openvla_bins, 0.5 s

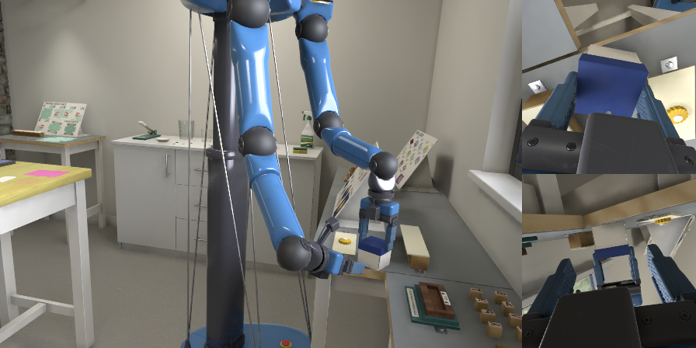R 212 225 1035, 63 24 74, -71 -18 67, 88. L 325 194 1144, -4 97 22, -72 -18 67, 70. Base. Camera 1318, 4 -97 -22

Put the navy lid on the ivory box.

128 128 128 128 128 128 238 127 128 128 127 128 128 234 128 128 128
